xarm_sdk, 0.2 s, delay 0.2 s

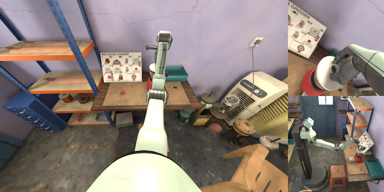R 850 -111 273, 2 0 -100, 99 -13 2, 32, tips 20 30 148, 31 81 150, 7 81 149, -13 51 67. Base. Head 0 46. Camera 111 0 665, 69 0 -72, 0 -100 0
arm.set_servo_cartesian([849.9, -111.3, 273.5, 178.9, -0.1, 82.7])
arm.set_gripper_position(235)
arm.move_thumb(19.8, 29.9, 148.1)
arm.move_index(30.9, 81.0, 149.8)
arm.move_middle(7.4, 80.8, 149.2)
arm.move_ring(-13.4, 50.8, 67.2)
base.move(0.0, 0.0, 0.0)
head.move(-0.1, 46.0)

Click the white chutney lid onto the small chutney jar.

arm.set_servo_cartesian([849.1, -111.0, 265.0, 179.0, -0.5, 83.2])
arm.set_gripper_position(125)
arm.move_thumb(22.5, 60.4, 137.8)
arm.move_index(28.8, 65.2, 145.4)
arm.move_middle(7.1, 65.1, 143.4)
arm.move_ring(-13.3, 50.9, 67.1)
head.move(-0.2, 46.0)
